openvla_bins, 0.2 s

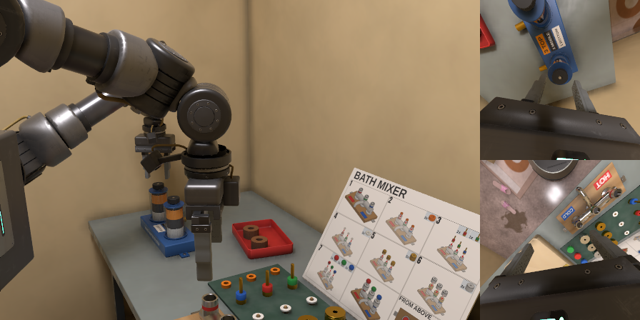R -44 135 728, 2 96 27, 7 -27 96, 110. L -249 43 1492, 2 96 28, -99 -3 15, 50. Base. Camera 623, -2 -96 -27

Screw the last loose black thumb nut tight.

128 128 128 128 128 128 255 125 114 119 128 113 124 209 128 128 128
